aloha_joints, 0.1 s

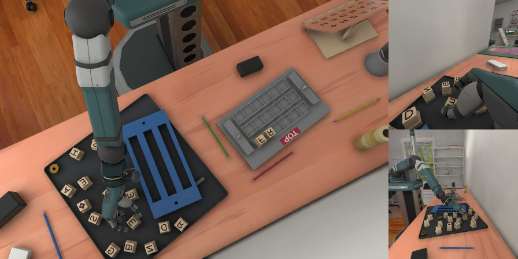R joints -64 69 74 -21 57, 361 702 808, -24 66 -71, 93 37 4, 24, tips 15 20 125, 15 74 126, 7 44 74. Torso joints 637. Base. Camera 180 768 1849, -10 -22 -97, -90 44 0
[-1.117, 1.209, 1.300, -0.364, 0.996, 0.25, 0.015, 0.020, 0.125, 0.015, 0.074, 0.126, 0.007, 0.044, 0.074, 0.637, 0.000, 0.000, 0.000]

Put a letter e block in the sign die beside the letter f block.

[-1.113, 1.242, 1.304, -0.448, 1.058, 0.17, 0.015, 0.026, 0.125, 0.015, 0.068, 0.126, 0.007, 0.044, 0.074, 0.637, 0.000, 0.000, 0.000]
